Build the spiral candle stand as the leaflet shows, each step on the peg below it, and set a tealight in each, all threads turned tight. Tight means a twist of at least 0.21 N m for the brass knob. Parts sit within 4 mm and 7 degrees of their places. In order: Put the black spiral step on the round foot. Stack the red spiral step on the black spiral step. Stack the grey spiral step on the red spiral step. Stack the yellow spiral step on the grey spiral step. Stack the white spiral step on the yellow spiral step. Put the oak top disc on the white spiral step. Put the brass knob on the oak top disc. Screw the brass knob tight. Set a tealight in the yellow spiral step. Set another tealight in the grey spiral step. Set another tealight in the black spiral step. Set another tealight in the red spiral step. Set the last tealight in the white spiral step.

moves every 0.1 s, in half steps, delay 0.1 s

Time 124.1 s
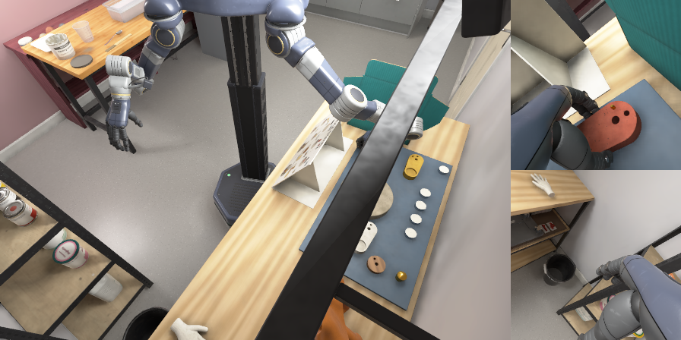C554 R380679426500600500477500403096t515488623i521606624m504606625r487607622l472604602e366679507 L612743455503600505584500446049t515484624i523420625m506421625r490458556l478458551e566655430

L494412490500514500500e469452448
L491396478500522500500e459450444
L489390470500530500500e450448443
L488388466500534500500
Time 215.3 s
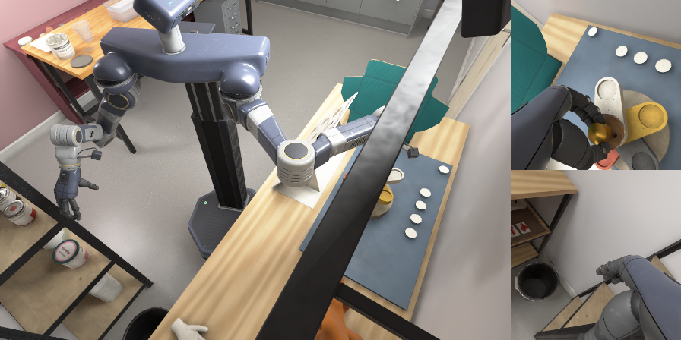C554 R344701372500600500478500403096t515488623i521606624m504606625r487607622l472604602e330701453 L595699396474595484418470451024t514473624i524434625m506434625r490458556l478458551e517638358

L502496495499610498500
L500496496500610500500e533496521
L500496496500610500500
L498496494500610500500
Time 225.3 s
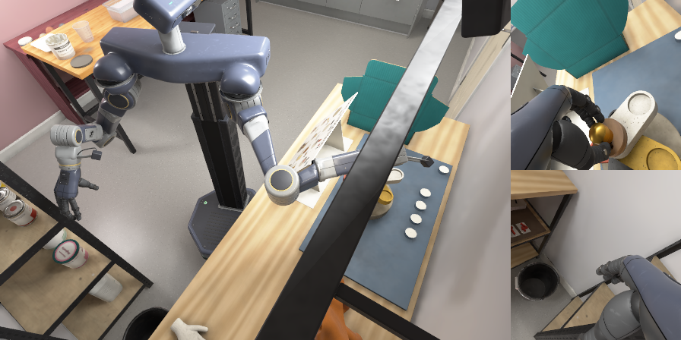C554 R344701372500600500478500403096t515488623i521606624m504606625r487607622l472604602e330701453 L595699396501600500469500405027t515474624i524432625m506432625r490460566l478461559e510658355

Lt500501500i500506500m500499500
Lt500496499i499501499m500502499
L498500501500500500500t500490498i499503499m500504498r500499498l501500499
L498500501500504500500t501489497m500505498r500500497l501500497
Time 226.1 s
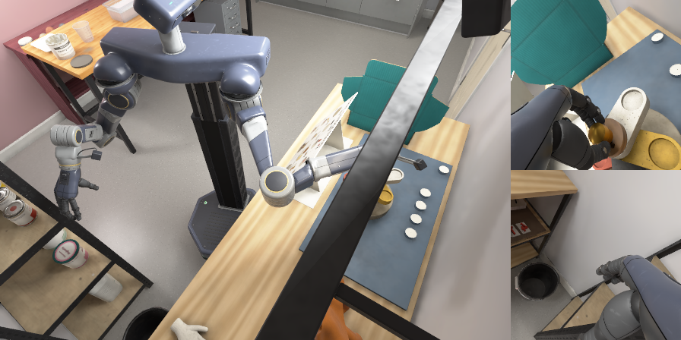C554 R344702372500600500478500403096t515488623i521606624m504606625r487607622l472604602e330701453 L595699396500600499444499417024t516473624i523435625m506434625r490460562l479461556e506658354

L499498503499582498500t500488497i499506498m500506498r500500497l500500498e478460488
L499500503502580499500t500487497l500500498e498464496
L499498503502578499500r500499498l500499498e512490502
L499498503500578500500
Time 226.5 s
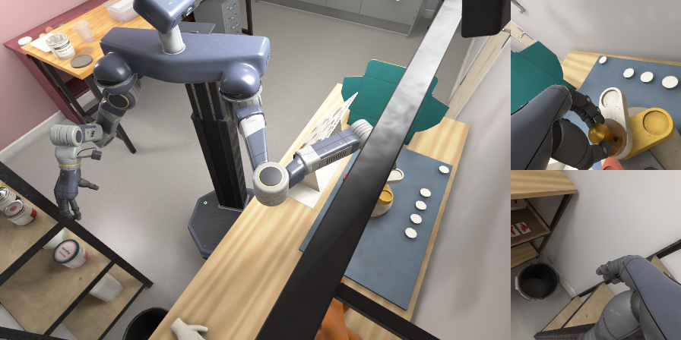C554 R344701372500600500478500403096t515488623i521606624m504606625r487607622l472604602e330701453 L595699396500600500410500457023t516473624i523435625m506434625r491460559l479461553e502651352

L501498502500582500500
L502498504500584500500t499488497r499499499l500499499
L502498504499584498500
L502500504499584498500
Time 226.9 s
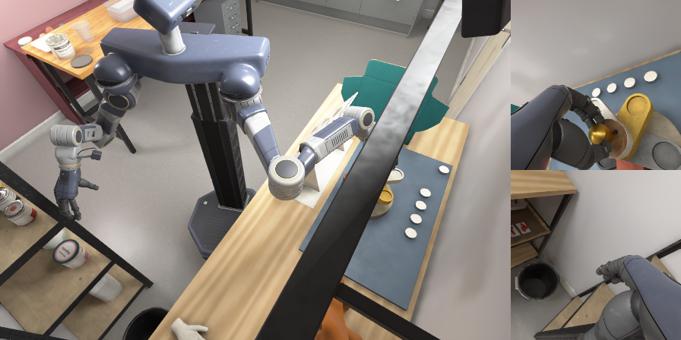C554 R344701372500600500478500403096t515488623i521606624m504606625r487607622l472604602e330702453 L595699396500600500401500517023t517473624i523435625m506434625r490459557l479459552e512649355

L501500502500584500500t496487496i500505499r500499499l500499499e572492542
L499500503500584500500e573482550
L502498504500584500500t494487496r500499499e566486550
L502498506500584500500t493489497m500504499
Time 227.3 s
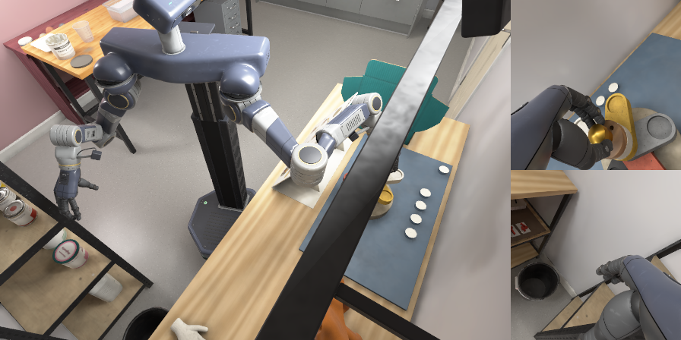C554 R344701372500600500478500403096t515488623i521606624m504606625r487607622l472604602e330701453 L595699396501600500436500577021t520472624i524437625m506435625r490458556l478458551e527648363

L502498506500562500500t496495499i500501500m500502500
L504500505501530502500t499501500i500499500m500499500
L503500503501512502500t499502500i500499500m500498500
L501498502499506503500t499503500i500498500m500497500
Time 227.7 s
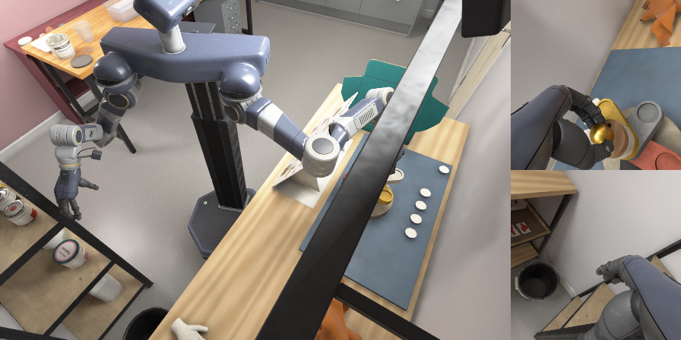C554 R344701372500600500478500403096t515488623i521606624m504606625r487607622l472604602e330701453 L595699396501600500467500594024t521474624i524435625m506434625r490457556l478458551e536648371

L499498503498480501500t499503500i500497500m500496500e488492488
L499500503500446500500t498504500i500494500m500495500r500502503l501502502
L496502502500448500500t497503500r500502507l500501503e465494467
Lt496502500r500501506l501502506
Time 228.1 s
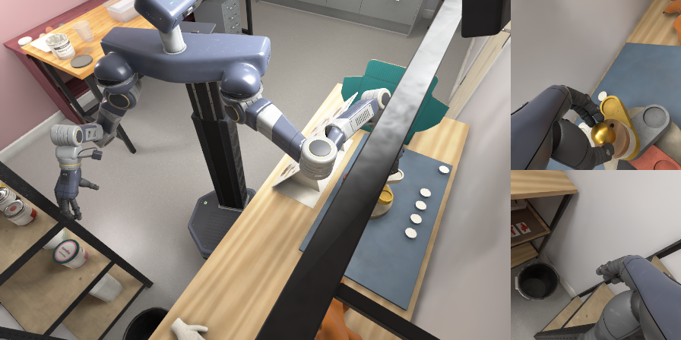C554 R345701372500600500478500403096t515488623i521606624m504606625r487607622l472604602e330701453 L595699396501600500452501587032t519478624i524431625m506430625r490458557l478458551e533647369

Li500498500m500499500r500500503l500501504
L500500504501500502500r500500502l500500502
Lt499500500r500500502l500500502
Lt499498500i500501500m500502500r500500503l501501503
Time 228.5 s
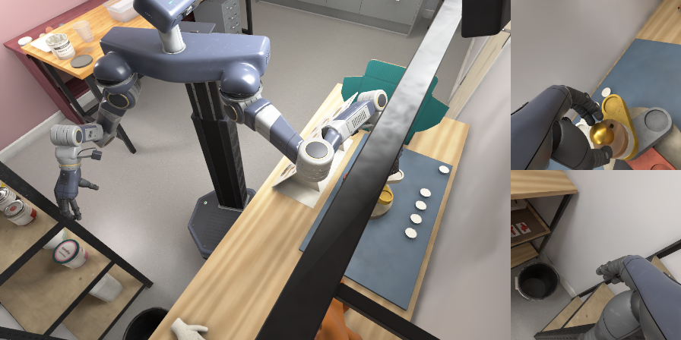C554 R344701372500600500478500403096t515488623i521606624m504606625r487607622l472604602e331701453 L595699396500600500443500582037t516479624i524427625m506427625r490459563l478460556e531647367

Lt499495500i500504500m500505500
Lt500495500
Lt500495500i500504500m500505500r500500501l500500501
Lt501500500i500504500m500505500
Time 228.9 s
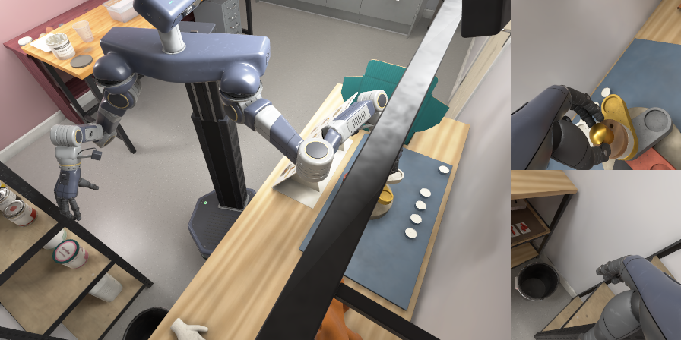C554 R344701372500600500478500403096t515488623i521606624m504606625r487607622l472604602e331701453 L595699396500600500443500582030t515476625i524430625m506432625r490459566l479461559e531647367

Lt500501500i500504500m500505500
Li500504500m500500499
Li500504500m500499500
Li499505500
Lt501489498i499504499m500504499r500500499l500500499
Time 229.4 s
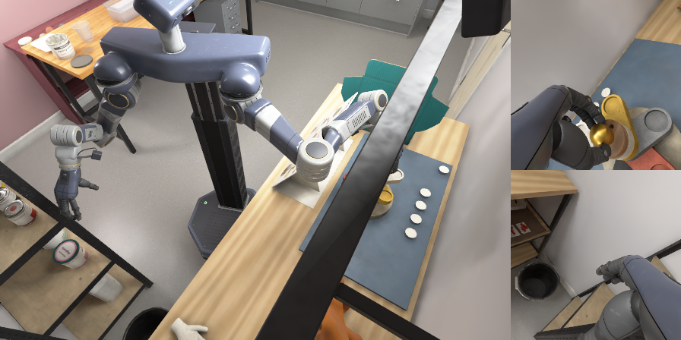C554 R344701372500600500478500403096t515488623i521606624m504606625r487607622l472604602e331701453 L595699396500600500443500582027t515477625i524436626m506434625r490460566l479461560e531647367

Lt502479494i498508497m499510496r500500497l501500497
hold
Lt502478493i498511496m500509496r500500497l501499497
Lt502476492i498513496m500511496r500500497l501500497
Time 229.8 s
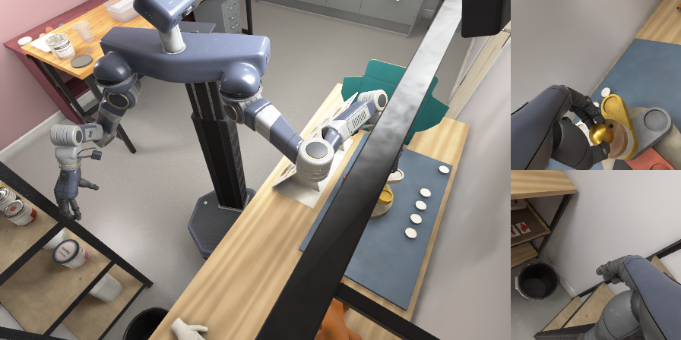C554 R344701372500600500478500403096t515488623i521606624m504606625r487607622l472604602e331701453 L595699396500600500443500582023t515474624i524436625m506436625r490460564l479461557e531647367

Lt503475492r500500497l500500498
L501498502500502500500r500500497l500500498
L501498502500504500500r500500497l500500498
L499498503500514500500l500499498
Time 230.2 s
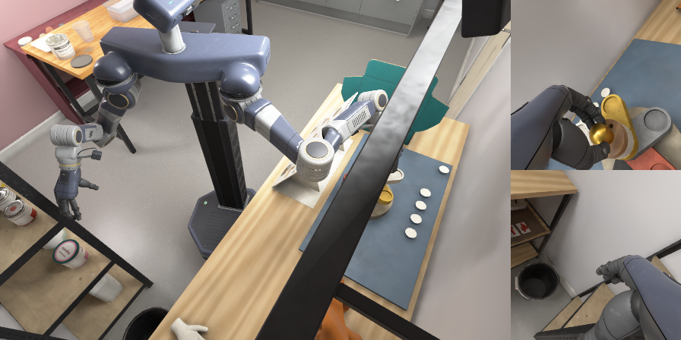C554 R344701372500600500478500403096t515488623i521606624m504606625r487607622l472604602e331701453 L595699396500600500444500583022t515474624i524436625m506436625r490460560l479461554e531647367

L499498503499526498500t502474491r500499497l500499498
L499498503500534500500
L499498503500538500500t500472490i498515495m500512495l500499499e522502521
L498498501500538500500t499469488i498517493m500513494r499499499
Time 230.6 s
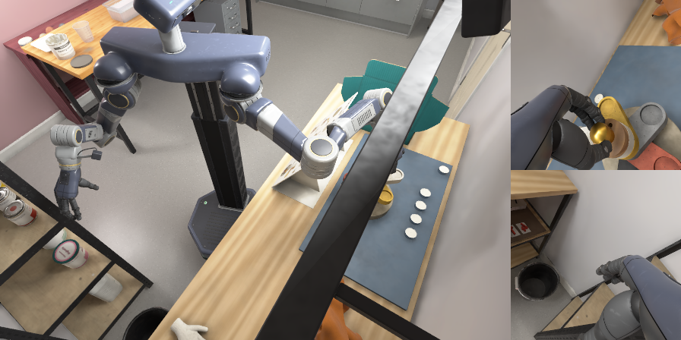C554 R344701372500600500478500403096t515488623i521606624m504606625r487607622l472604602e331701453 L595699396500600500458500591022t518473624i523436625m506437625r490459557l479460552e534648370

L496498502500538500500t498465485i497519492m500514493l500499499e519494520
L497498503500538500500r500498499e522476521
L497498503498538501500t497465485e518462523
L497498503498538501500e519464525
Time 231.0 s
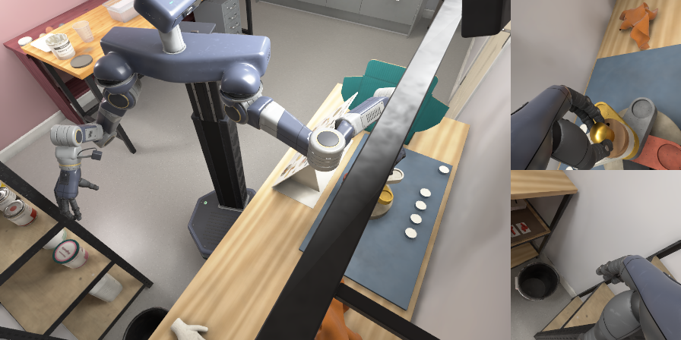C554 R344701372500600500478500403096t515488623i521606624m504606625r487607622l472604602e330701453 L595699396500600500489500599021t520472624i523436625m506438624r490457556l478458551e539646374

L497498503500538500500t495466486i498520493e516466524
L496498502500538500500e514462524
L497498503500538500500t493466486e515470526
L497498503500528500500e510484518
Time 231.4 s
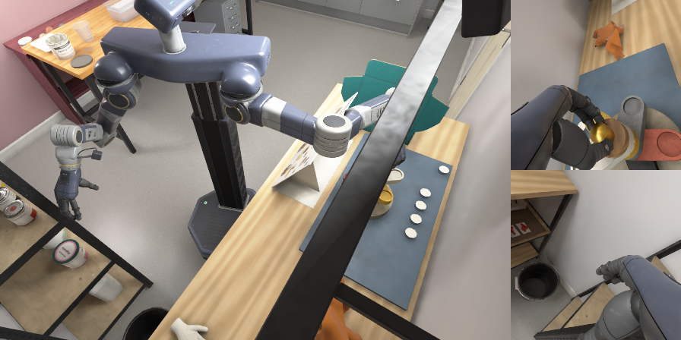C554 R344701372500600500478500403096t515488623i521606624m504606625r487607622l472604602e330701453 L595699396500600500517500598021t521472624i523435625m506438624r490457556l478458551e543637380

Lt491466485
hold
hold
Lt496478493i499513496m500509497
Lt498495499i500503499m500502499
